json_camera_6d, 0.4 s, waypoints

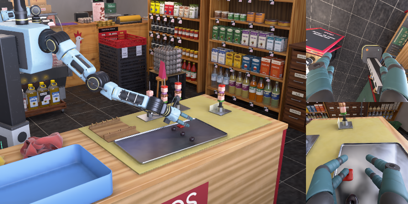R 162 91 1779, 70 34 62, 55 29 -78, 40, tips 19 -28 131, 19 28 131, -19 28 131, -19 -28 131. L -753 -380 2352, 0 94 34, 84 19 -52, 112, tips 19 66 131, 19 -66 131, -19 -66 131, -19 66 131. Base. Camera 751, 0 -94 -34
{"right": {"position": [0.162, 0.091, 1.779], "rotation": [0.448, -0.894, -0.012, 0.551, 0.287, -0.783], "gripper": 0.040, "thumb": [0.019, -0.028, 0.131], "index": [0.019, 0.028, 0.131], "middle": [-0.019, 0.028, 0.131], "ring": [-0.019, -0.028, 0.131]}, "left": {"position": [-0.753, -0.380, 2.352], "rotation": [0.549, -0.284, 0.786, 0.836, 0.188, -0.516], "gripper": 0.112, "thumb": [0.019, 0.066, 0.131], "index": [0.019, -0.066, 0.131], "middle": [-0.019, -0.066, 0.131], "ring": [-0.019, 0.066, 0.131]}, "base": [0.000, 0.000, 0.000]}

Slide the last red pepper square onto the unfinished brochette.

{"right": {"position": [0.148, 0.076, 1.794], "rotation": [0.445, -0.895, -0.014, 0.552, 0.287, -0.783], "gripper": 0.040, "thumb": [0.019, -0.028, 0.131], "index": [0.019, 0.028, 0.131], "middle": [-0.019, 0.028, 0.131], "ring": [-0.019, -0.028, 0.131]}, "left": {"position": [-0.755, -0.379, 2.353], "rotation": [0.549, -0.285, 0.786, 0.836, 0.186, -0.517], "gripper": 0.112, "thumb": [0.019, 0.066, 0.131], "index": [0.019, -0.066, 0.131], "middle": [-0.019, -0.066, 0.131], "ring": [-0.019, 0.066, 0.131]}, "base": [0.000, 0.000, 0.000]}
